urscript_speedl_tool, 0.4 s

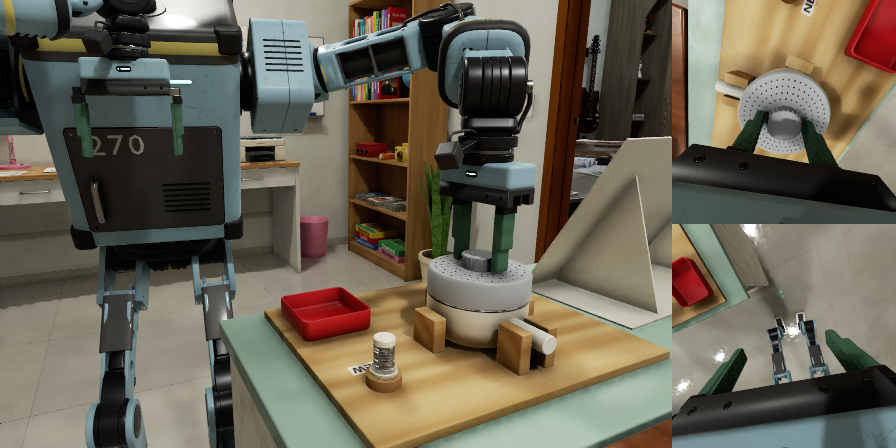R -291 44 691, 0 100 0, -96 0 -26, 110. L 184 176 585, 0 100 0, -52 0 86, 53. Base. Camera 297, 0 22 97, 100 0 0

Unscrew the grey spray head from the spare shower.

speedl(in_tool([0.000, 0.000, 0.000, 0.00, 0.00, 0.00]), a=5) # right
rq_move(0) # right
speedl(in_tool([-0.001, 0.000, 0.000, 0.00, 0.00, 0.02]), a=5) # left
rq_move(225) # left
set_base([0.000, 0.000, 0.000])
